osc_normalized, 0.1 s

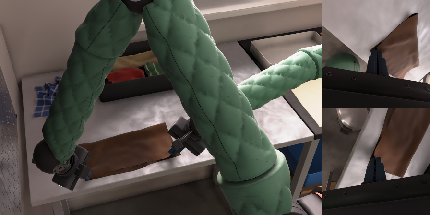R 490 405 24, 26 41 -88, 48 73 48, 2. L 418 667 24, 41 -26 -87, 73 -48 49, 1. Camera -356 519 943, 75 -7 -66, -9 -100 0

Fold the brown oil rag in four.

[0.000, 0.000, 0.000, 0.000, 0.000, 0.000, 0.68, 0.000, 0.000, 0.000, 0.000, 0.000, 0.000, 0.67]
